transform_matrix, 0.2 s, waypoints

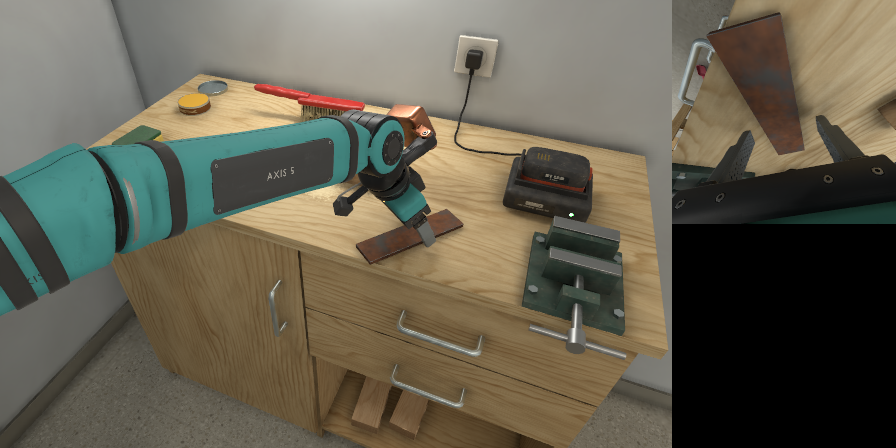R 839 332 26, 46 6 -89, -11 99 1, 80. Camera 493 -188 573, 27 70 -67, 93 -37 -1
matrix: -0.883 -0.110 0.456 0.839 -0.095 0.994 0.056 0.332 -0.459 0.006 -0.888 0.026; gripper: 0.080

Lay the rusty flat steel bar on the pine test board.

matrix: -0.885 -0.110 0.453 0.836 -0.095 0.994 0.054 0.327 -0.457 0.005 -0.890 0.016
